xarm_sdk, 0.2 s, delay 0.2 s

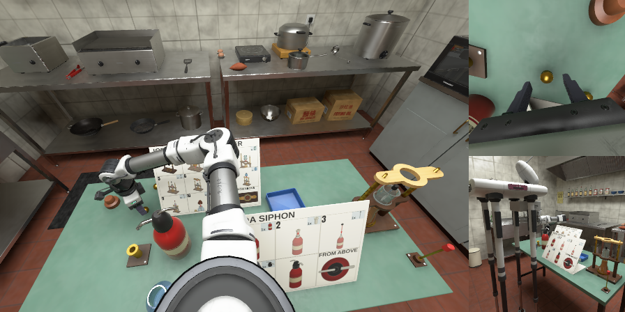R 653 328 815, 1 0 -100, 86 51 1, 62. Base. Head -7 46. Camera 250 -10 1475, 69 -8 -72, -12 -99 0
arm.set_servo_cartesian([653.3, 327.8, 814.6, 179.7, 0.3, 120.4])
arm.set_gripper_position(480)
base.move(0.0, 0.0, 0.0)
head.move(-7.0, 45.8)

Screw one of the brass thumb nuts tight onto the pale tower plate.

arm.set_servo_cartesian([655.1, 323.4, 778.2, 179.6, 0.3, 120.9])
base.move(-0.2, -0.1, 0.0)
head.move(-7.1, 45.7)
